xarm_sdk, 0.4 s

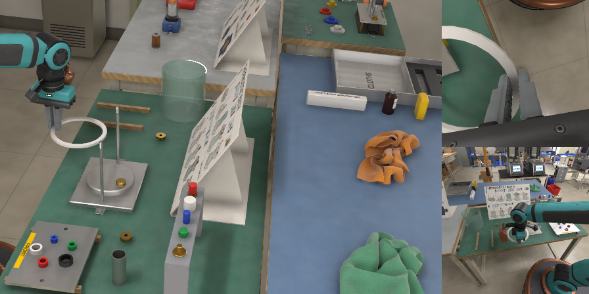R 342 202 859, 0 1 -100, -90 43 1, 10. Camera 334 -1427 1841, 24 80 -54, 97 -24 7
arm.set_servo_cartesian([342.5, 202.0, 858.9, 179.4, 0.6, -115.5])
arm.set_gripper_position(81)

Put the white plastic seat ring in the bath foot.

arm.set_servo_cartesian([354.7, 96.9, 852.3, 179.6, -0.1, -111.6])
arm.set_gripper_position(2)
